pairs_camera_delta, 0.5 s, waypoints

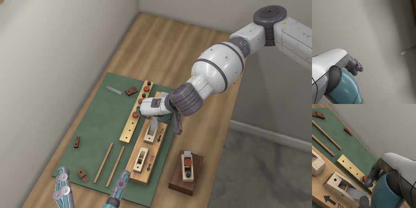R -5 55 1237, 7 36 93, -95 -25 17, 11, tips 24 36 133, 26 80 135, 8 54 92. L -143 166 744, 5 -90 43, 100 4 -3, 119, tips 22 14 152, 30 -130 154, 6 -130 154. Base. Camera 1130, 1 -58 -81

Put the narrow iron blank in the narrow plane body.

R: position x=-69 y=-79 z=+17 rotation rx=-6.5 ry=-12.2 rz=-24.6 grip=-2 thumb thumb_x=+0 thumb_y=+1 thumb_z=+0 index index_x=+0 index_y=+0 index_z=+0 middle middle_x=+0 middle_y=+0 middle_z=+0 | L: position x=+0 y=+0 z=+0 | base forward=+0 left=+0 turn_left=+0.0
